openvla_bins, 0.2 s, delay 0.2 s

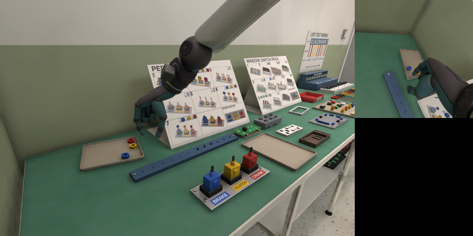R -75 38 520, -2 95 31, -94 -12 31, 19, tips 15 23 124, 15 71 126, 6 44 74, -10 40 66, -22 39 59. Base. Camera 330, 0 -93 -36

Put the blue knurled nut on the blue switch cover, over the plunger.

109 142 140 131 115 123 51 128 128 128 128 128 128 128 128 128 128 128 128 128 128 128 128 128 128
